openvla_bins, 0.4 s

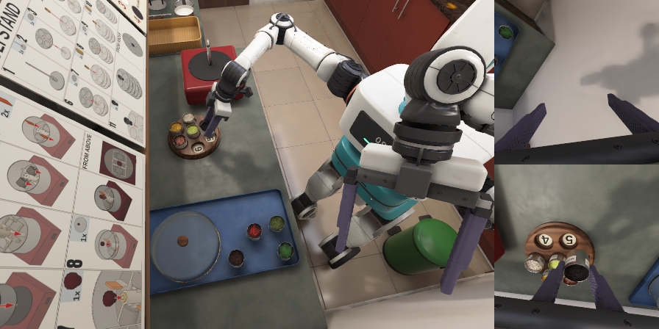R -150 -139 963, -43 52 74, 17 85 -50, 49. L 212 143 381, -5 94 33, 83 22 -51, 128. Base. Camera 884, 2 -50 -86

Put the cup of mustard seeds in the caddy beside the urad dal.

111 80 163 127 132 137 78 128 128 128 128 128 128 255 128 128 128
